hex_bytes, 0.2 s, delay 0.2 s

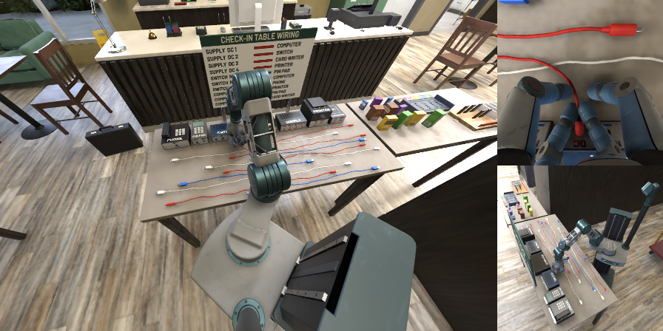R -64 692 676, -1 100 4, -84 -3 54, 16, tips 0 -27 157, 27 0 158, 0 9 157, -13 0 159. Base. Head -54 54. Camera 720, 0 81 59, 100 0 0

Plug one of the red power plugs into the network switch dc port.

8048078018068017F7E3A800800800800800800800800800800800800800800800800800
